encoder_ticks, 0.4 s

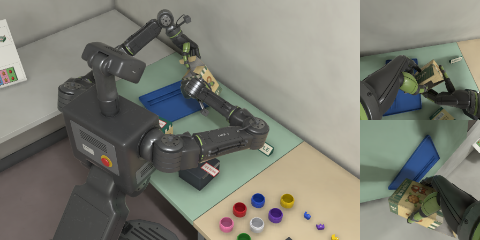R joints 79 30 -84 113 44 -57 -58, 531 10 168, 94 7 -35, -27 77 -58, 96, tips 17 -13 123, 22 105 124, 4 102 126, -13 101 122, -28 106 101. L joints 73 22 -40 74 78 -96 49, 552 65 246, -46 -52 -72, -88 19 43, 24, tips 16 -21 125, 15 -75 126, 6 -44 69, -9 -40 61, -20 -39 56. Torso joints 365. Base. Camera -682 -845 1396, 57 45 -69, 61 -79 -2
2946,2391,1093,3338,2547,1397,1387,96,17,-13,123,22,105,124,4,102,126,-13,101,122,-28,106,101,2880,2297,1589,2888,2930,956,2608,24,16,-21,125,15,-75,126,6,-44,69,-9,-40,61,-20,-39,56,365,0,0,2048

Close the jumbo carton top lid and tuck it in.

2947,2390,1095,3334,2549,1398,1387,86,15,0,126,21,98,127,4,93,127,-13,97,123,-28,105,101,2876,2295,1586,2888,2922,967,2610,15,16,-24,124,16,-67,124,6,-44,64,-10,-41,58,-21,-40,52,365,0,0,2048
